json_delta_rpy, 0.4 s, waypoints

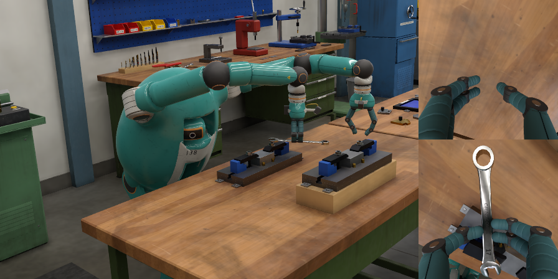R 497 144 87, -1 -1 -100, 61 -79 0, 12, tips 0 -16 130, 12 13 131, -12 13 131. L 601 413 81, 0 -1 -100, -92 -39 0, 28, tips 0 23 145, 12 -22 146, -12 -22 147. Base. Camera 1601 -1388 665, -68 67 -28, 71 70 -5

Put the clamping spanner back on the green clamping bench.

{"right": {"position": {"x": 0.1, "y": -0.3, "z": 11.9}, "grip": 0.00, "thumb": {"thumb_x": 0.0, "thumb_y": 10.0, "thumb_z": -6.0}, "index": {"index_x": 0.0, "index_y": -8.0, "index_z": -4.0}, "middle": {"middle_x": 0.0, "middle_y": -9.0, "middle_z": -4.0}}, "left": {"position": {"x": 0.0, "y": 0.1, "z": -0.8}, "thumb": {"thumb_x": 0.0, "thumb_y": 0.1, "thumb_z": 0.0}, "index": {"index_x": 0.0, "index_y": 0.6, "index_z": -0.1}, "middle": {"middle_x": 0.0, "middle_y": -0.3, "middle_z": 0.1}}}
